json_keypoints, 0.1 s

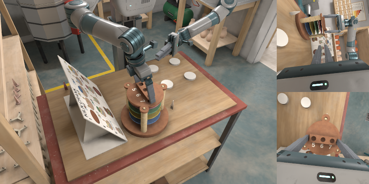R 770 -305 1028, 1 21 -98, 100 -1 0, 128. L 557 -106 1005, 40 -91 -6, 2 -5 100, 14. Base. Camera 1323 -612 1640, -64 32 -70, 45 89 -1
{"right": {"points": [769.8, -329.8, 1145.5, 696.6, -304.3, 1027.8, 844.4, -305.9, 1028.3]}, "left": {"points": [508.6, 3.5, 1011.6, 557.3, -107.1, 1021.5, 556.5, -105.3, 987.8]}, "base": [0.0, 0.0, 0.000]}

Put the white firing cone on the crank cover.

{"right": {"points": [770.1, -326.5, 1164.1, 696.8, -301.0, 1046.4, 844.7, -302.6, 1047.0]}, "left": {"points": [508.6, 3.3, 1011.7, 557.2, -107.2, 1021.6, 556.5, -105.4, 987.9]}, "base": [0.1, 0.0, 0.000]}
